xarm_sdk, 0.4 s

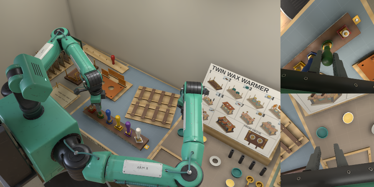R 603 -361 145, 0 0 -100, 0 -100 0, 32. L 371 44 96, 0 -1 -100, 67 74 0, 25. Base. Camera -100 -763 1166, 47 49 -73, 71 -70 -1
right.set_servo_cartesian([602.7, -360.8, 145.0, 179.9, 0.0, 0.2])
right.set_gripper_position(245)
left.set_servo_cartesian([370.8, 43.8, 95.8, -179.8, 0.4, 138.0])
left.set_gripper_position(196)
base.move(0.0, 0.0, 0.0)

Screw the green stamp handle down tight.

right.set_servo_cartesian([602.8, -360.8, 144.7, 179.8, 0.0, 0.2])
left.set_servo_cartesian([370.4, 44.2, 95.0, -180.3, 0.1, 89.2])
left.set_gripper_position(119)
base.move(0.1, 0.1, 0.0)
